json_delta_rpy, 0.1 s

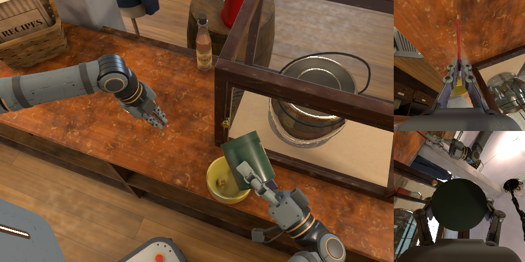R 471 51 246, -11 97 21, -48 -24 84, 82. L 389 321 126, 25 -17 -95, 94 30 19, 6. Camera 276 -101 878, 21 40 -89, 83 -56 -5

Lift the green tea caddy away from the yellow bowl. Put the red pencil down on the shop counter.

{"right": {"grip": 0.69}, "left": {"position": {"x": -1.1, "y": 4.8, "z": -2.9}, "rotation": {"roll": 2.5, "pitch": -0.5, "yaw": -3.4}, "grip": 0.06}}
